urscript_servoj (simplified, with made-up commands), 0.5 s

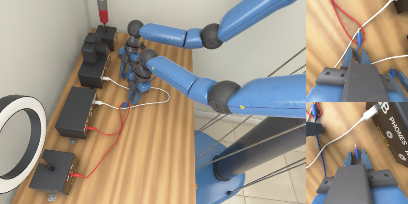R joints 9 24 62 23 -81 -78, 604 -215 17, 16 36 -92, 92 -40 0, 28. L joints -39 33 49 -17 -81 88, 541 -75 16, 20 21 -96, 72 -69 0, 28. Torso joints 793. Base. Camera 482 405 731, -4 -56 -83, -99 -10 11
right: servoj([0.1614, 0.4180, 1.0866, 0.3939, -1.4126, -1.3686])
right: rq_move(180)
left: servoj([-0.6819, 0.5705, 0.8560, -0.2999, -1.4085, 1.5323])
left: rq_move(180)
set_torso([0.793])
set_base([0.000, 0.000, 0.0000])

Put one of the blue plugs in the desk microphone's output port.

right: rq_move(255)
left: servoj([-0.6820, 0.5712, 0.8539, -0.3008, -1.4073, 1.5329])
left: rq_move(255)
set_base([0.000, 0.000, 0.0001])
